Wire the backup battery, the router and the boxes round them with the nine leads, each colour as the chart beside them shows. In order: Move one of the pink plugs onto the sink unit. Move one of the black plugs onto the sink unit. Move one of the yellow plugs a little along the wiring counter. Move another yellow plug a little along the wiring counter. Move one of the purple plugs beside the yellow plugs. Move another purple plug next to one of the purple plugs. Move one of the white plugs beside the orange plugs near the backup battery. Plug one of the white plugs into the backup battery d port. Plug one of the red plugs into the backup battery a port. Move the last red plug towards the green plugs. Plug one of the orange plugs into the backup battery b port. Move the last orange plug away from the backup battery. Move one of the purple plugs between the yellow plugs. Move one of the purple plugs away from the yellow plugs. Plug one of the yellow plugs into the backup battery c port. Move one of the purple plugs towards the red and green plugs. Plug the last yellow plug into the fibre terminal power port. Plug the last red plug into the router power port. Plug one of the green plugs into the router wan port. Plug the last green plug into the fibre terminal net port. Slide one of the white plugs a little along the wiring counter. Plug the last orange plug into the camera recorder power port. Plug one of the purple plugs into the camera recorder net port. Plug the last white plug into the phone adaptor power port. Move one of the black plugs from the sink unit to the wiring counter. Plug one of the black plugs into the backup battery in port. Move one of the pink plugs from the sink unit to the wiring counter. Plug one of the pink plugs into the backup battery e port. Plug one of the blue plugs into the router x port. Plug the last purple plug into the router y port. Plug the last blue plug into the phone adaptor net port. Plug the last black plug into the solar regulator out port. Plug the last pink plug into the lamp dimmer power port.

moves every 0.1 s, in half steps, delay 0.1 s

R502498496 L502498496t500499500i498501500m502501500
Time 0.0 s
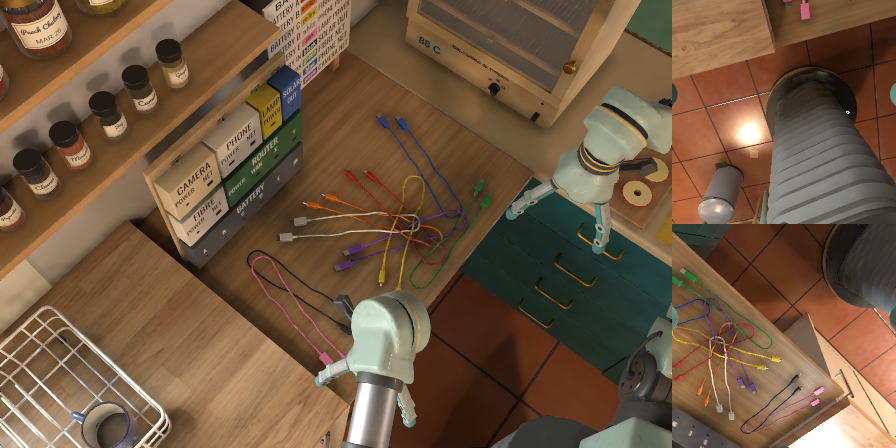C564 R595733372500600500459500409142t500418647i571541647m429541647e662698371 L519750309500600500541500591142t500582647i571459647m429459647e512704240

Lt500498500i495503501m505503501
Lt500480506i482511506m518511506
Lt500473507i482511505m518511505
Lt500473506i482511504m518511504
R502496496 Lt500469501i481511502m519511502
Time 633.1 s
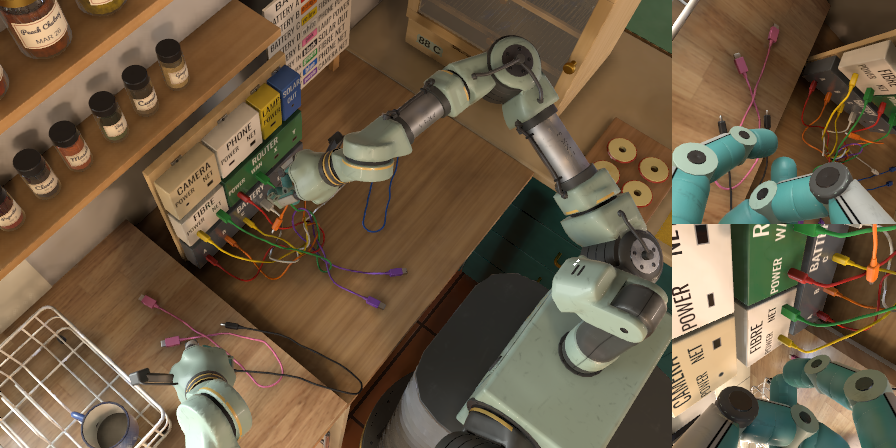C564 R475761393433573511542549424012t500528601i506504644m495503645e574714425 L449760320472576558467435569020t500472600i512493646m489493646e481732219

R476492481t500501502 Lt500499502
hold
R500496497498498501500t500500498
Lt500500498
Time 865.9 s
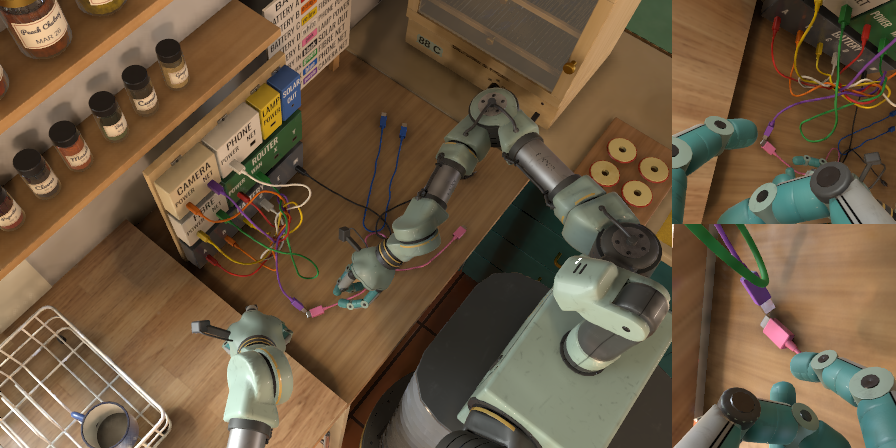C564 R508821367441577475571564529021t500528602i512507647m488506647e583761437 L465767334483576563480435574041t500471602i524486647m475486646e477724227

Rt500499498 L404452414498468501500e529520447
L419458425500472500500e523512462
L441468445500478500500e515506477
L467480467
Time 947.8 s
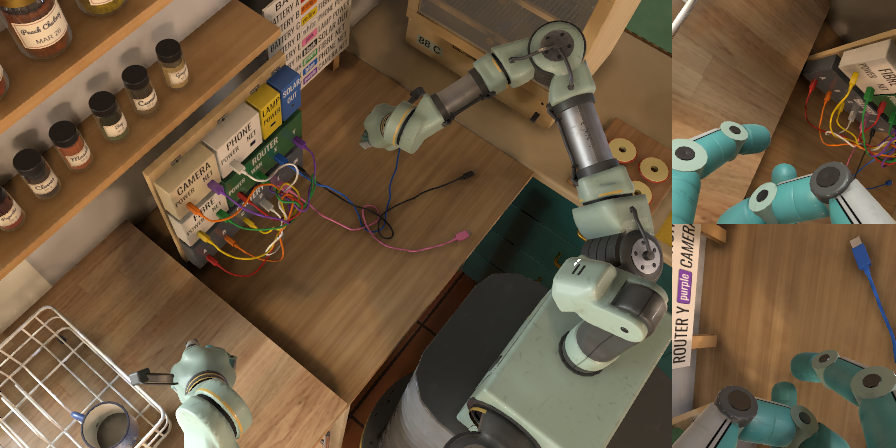C564 R530796455484580558527560425021t500528601i512507646m488507646e601722441 L449759320472577558466436569029t500471602i517491646m483491646e476747225

R576584541505548506500e507568518
R568588537505548503500t500500498e503574516
R555588532505546503500e488576510
R542582525505540503500t500499498
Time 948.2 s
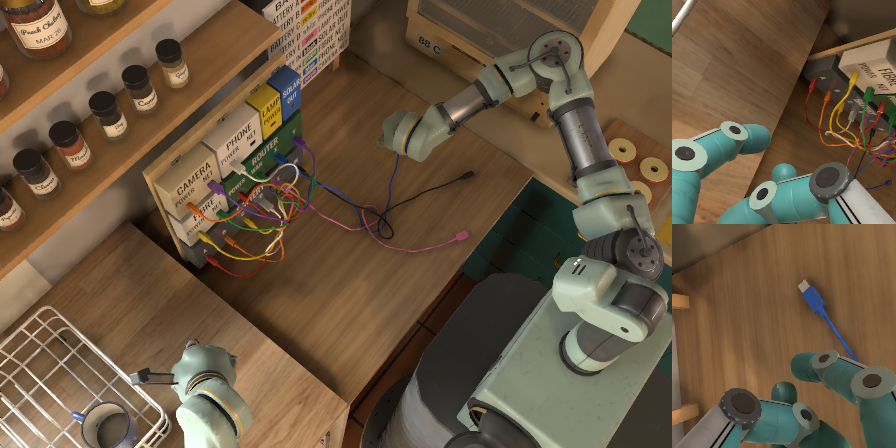C564 R542810462498578563505563422021t500528601i512507646m488507646e603733444 L449759320472577558466436569029t500471602i517491646m483491646e476747225

R527564517504530502500
R516546510503520503500
R508526504t500500501
hold
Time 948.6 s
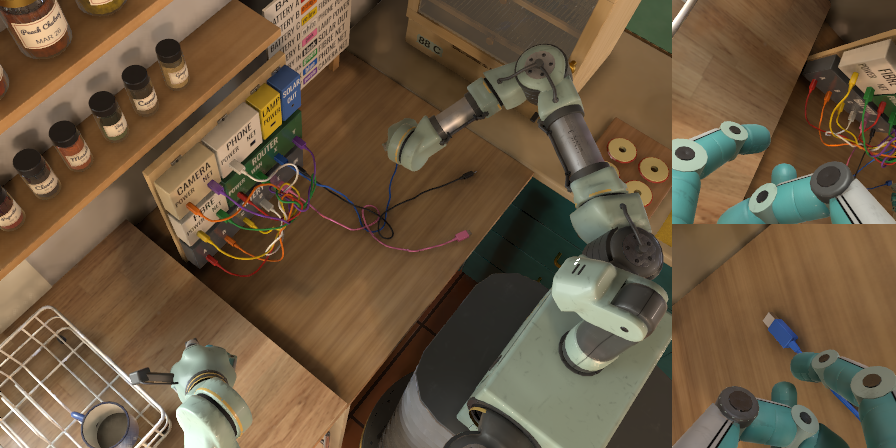C564 R546820465508577564491564424021t500528600i512507646m488507646e601740444 L449760320472577558466436569029t500471602i517491646m483491646e476747225

R502502499500502500500t500501502
hold
hold
Rt500500498
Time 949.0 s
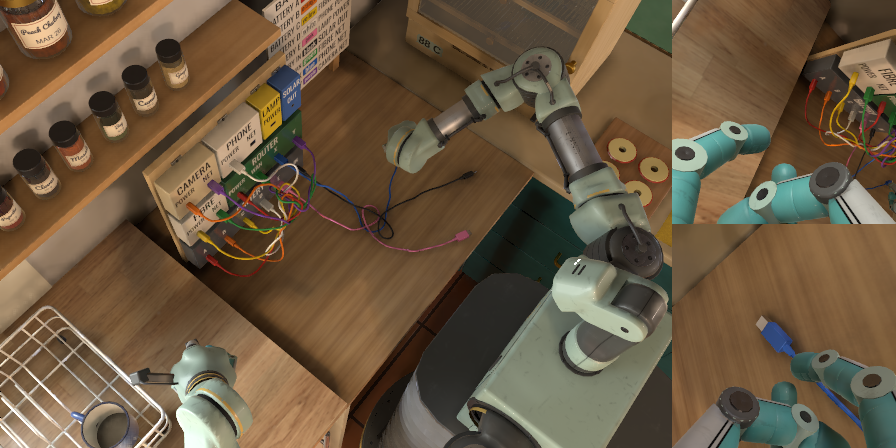C564 R546821465509577564490564424021t500528602i512507646m488507646e600740444 L449759320472577558466436569029t500471602i517491646m483491646e476747225

R503502503t500499498
R502508512500504500500
R501520523500508500500
R500532531500512500500
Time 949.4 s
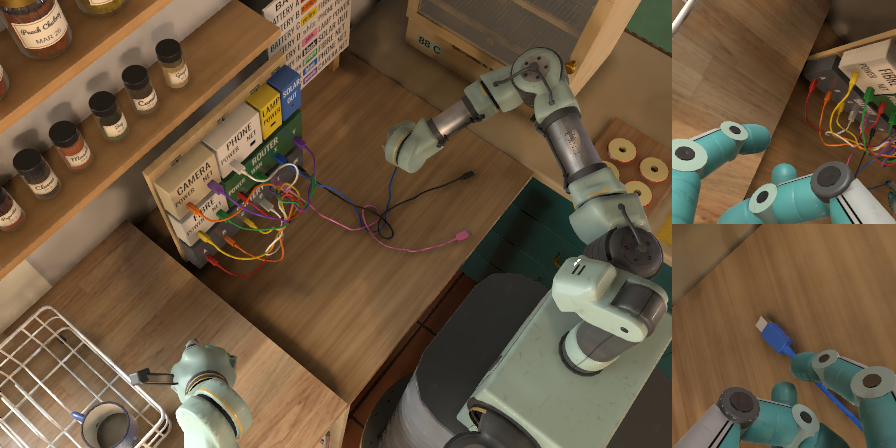C564 R546823467510577564489564424021t500528600i512507646m488507646e599741444 L449759320472577558466436569029t500471602i517491646m483491646e476747225

R501540533500512500500t500500501
R502540524
R503530519t500501502
R503520513
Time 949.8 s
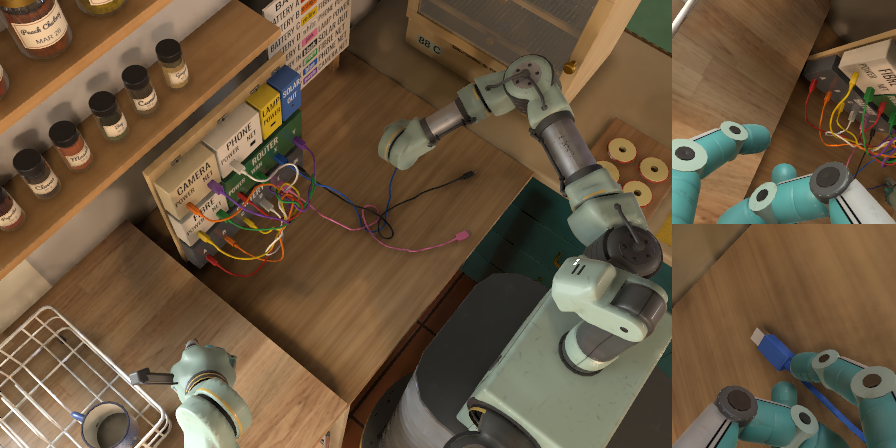C564 R546829471513577563485564425021t500528601i512507646m488507646e597746444 L449760320472577558466436569029t500471602i517491646m483491646e476747225

R503508510
Rt500500498
Rt500499498
Ri500501501m499501501
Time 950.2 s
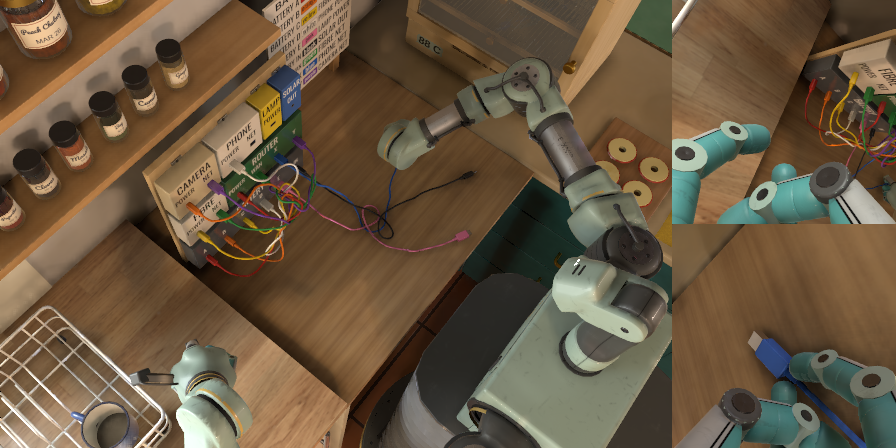C564 R546830472513577563485564425020t500528600i512506646m489506646e597747444 L449759320472577558466436569029t500471602i517491646m483491646e476747225

Rm499501502
Ri500502502
Rt500500501i501503502m498502503
Ri491497497m508496497
R504502502t500501502i485493491m515493491
Ri486493492
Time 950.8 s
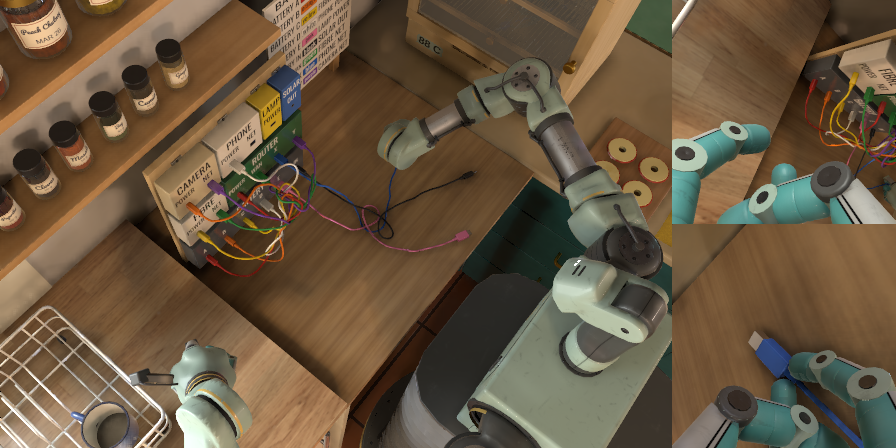C564 R546830472513577563485564425017t500528601i509505647m491505647e598747444 L449760320472577558466436569029t500471602i517491646m483491646e476747225

Ri489496494m511496493
Rt500500498i490499495m510500495
Rt500499497m510501496
Rt500499498
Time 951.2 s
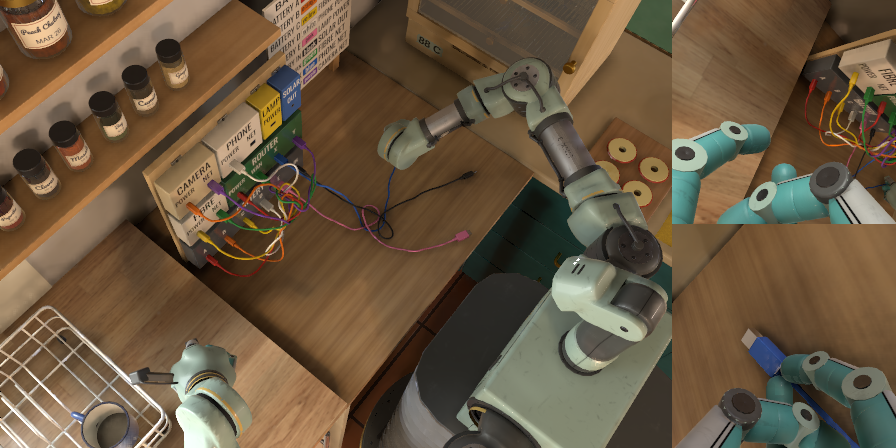C564 R546831473513577563485564425014t500528601i508502645m492501645e598747444 L449760320472577558466436569029t500471602i517491646m483491646e476747225

hold
hold
hold
hold
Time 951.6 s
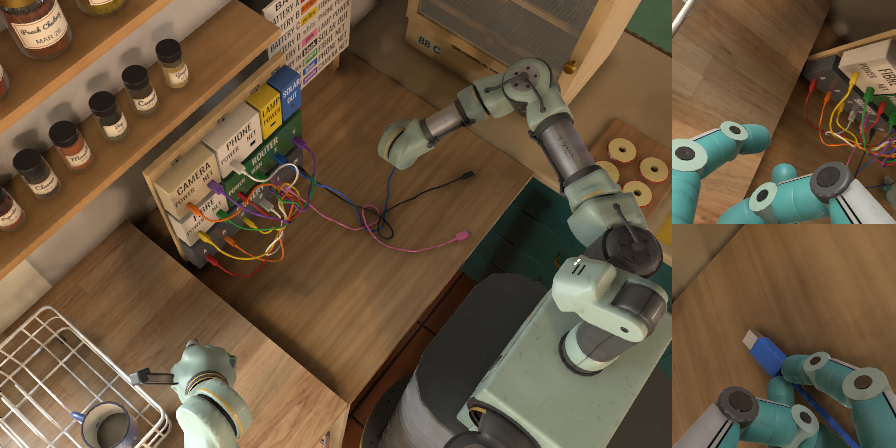C564 R546831473513577563485564425014t500528600i508503645m492502645e598747444 L449760320472577558466436569029t500471602i517491646m483491646e476747225

hold
hold
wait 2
R500496497
hold
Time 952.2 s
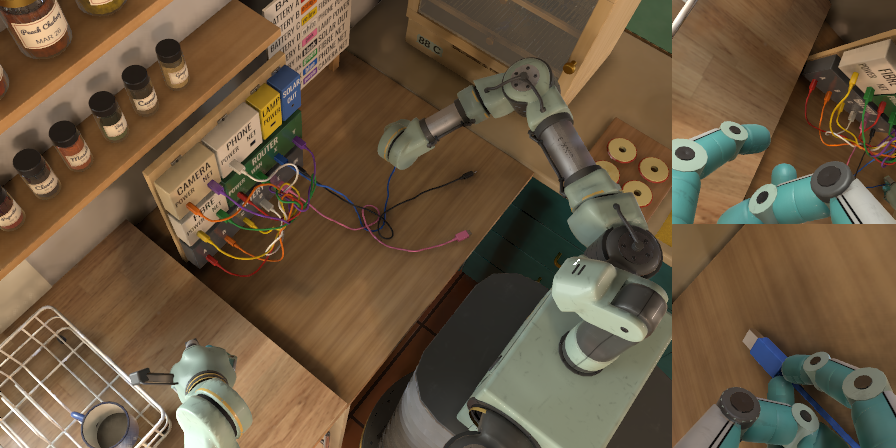C564 R546831473513577563485564425014t500528600i508503645m492502645e598747444 L449760320472577558466436569029t500471602i517491646m483491646e476747225

hold
R503498497
hold
hold
R504490502
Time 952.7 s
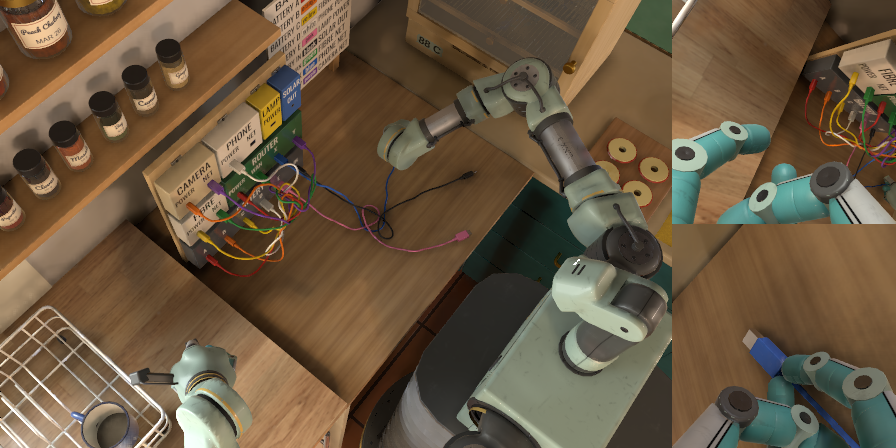C564 R546830472513577563485564425014t500528600i508503645m492502645e597747444 L449760320472577558466436569029t500471602i517491646m483491646e476747225

R503482503
R505464509
R509448516498500501500
R513428534496500501500
